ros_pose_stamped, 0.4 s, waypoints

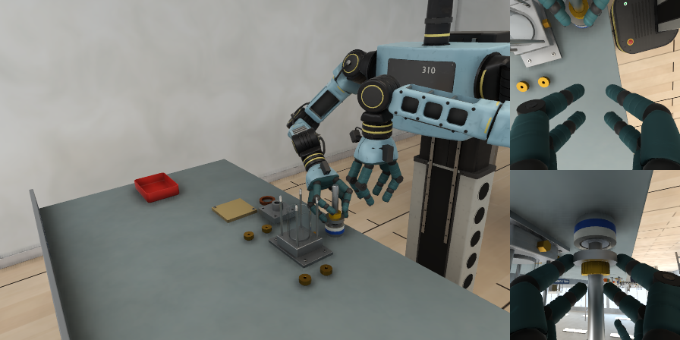R 409 4 63, 21 76 -61, -96 27 0, 42, tips 19 -29 131, 19 30 131, -19 17 129, -19 -17 129. L 413 120 157, 0 0 -100, -96 27 0, 23, tips 18 19 131, 19 -19 131, -19 -19 131, -19 19 131. Base. Camera 1025 622 530, -49 -79 -37, -83 55 -6
right_pose: {position: {x: 0.4087, y: 0.0043, z: 0.0634}, orientation: {x: -0.542, y: 0.715, z: 0.268, w: 0.351}}
right_gripper: {position: 0.0425}
right_thumb: {thumb_x: 0.0188, thumb_y: -0.0289, thumb_z: 0.1310}
right_index: {index_x: 0.0186, index_y: 0.0298, index_z: 0.1311}
right_middle: {middle_x: -0.0186, middle_y: 0.0170, middle_z: 0.1288}
right_ring: {ring_x: -0.0186, ring_y: -0.0174, ring_z: 0.1289}
left_pose: {position: {x: 0.4128, y: 0.1203, z: 0.1566}, orientation: {x: 0.605, y: -0.796, z: -0.001, w: 0.000}}
left_gripper: {position: 0.0227}
left_thumb: {thumb_x: 0.0184, thumb_y: 0.0195, thumb_z: 0.1310}
left_index: {index_x: 0.0186, index_y: -0.0194, index_z: 0.1311}
left_middle: {middle_x: -0.0186, middle_y: -0.0192, middle_z: 0.1312}
left_ring: {ring_x: -0.0186, ring_y: 0.0193, ring_z: 0.1309}
base: {forward: 0.0000, left: 0.0000, turn_left: 0.000}

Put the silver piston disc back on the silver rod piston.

right_pose: {position: {x: 0.4086, y: 0.0043, z: 0.0499}, orientation: {x: -0.546, y: 0.713, z: 0.266, w: 0.349}}
right_gripper: {position: 0.0450}
right_thumb: {thumb_x: 0.0188, thumb_y: -0.0315, thumb_z: 0.1309}
right_index: {index_x: 0.0186, index_y: 0.0320, index_z: 0.1311}
right_middle: {middle_x: -0.0186, middle_y: 0.0159, middle_z: 0.1287}
right_ring: {ring_x: -0.0186, ring_y: -0.0167, ring_z: 0.1288}
left_pose: {position: {x: 0.4128, y: 0.1205, z: 0.1566}, orientation: {x: 0.605, y: -0.796, z: 0.001, w: 0.002}}
left_gripper: {position: 0.0231}
left_thumb: {thumb_x: 0.0183, thumb_y: 0.0192, thumb_z: 0.1310}
left_index: {index_x: 0.0186, index_y: -0.0191, index_z: 0.1310}
left_middle: {middle_x: -0.0186, middle_y: -0.0193, middle_z: 0.1312}
left_ring: {ring_x: -0.0186, ring_y: 0.0194, ring_z: 0.1308}
base: {forward: -0.0001, left: -0.0001, turn_left: 0.000}
